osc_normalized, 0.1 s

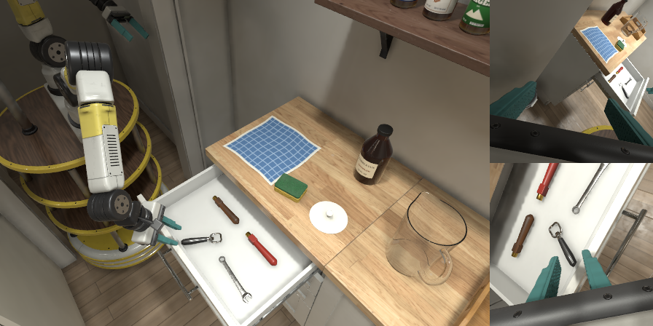R 69 -755 157, 42 -9 -90, -72 -64 -27, 36. L 400 35 363, 26 -78 -57, -76 -53 38, 110. Camera -47 -1268 1018, 40 53 -75, 78 -63 -2

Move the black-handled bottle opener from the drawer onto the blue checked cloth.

[0.060, 0.022, -0.031, -0.035, 0.076, 0.068, 0.35, 0.000, 0.000, 0.000, 0.000, 0.000, 0.000, -1.00]
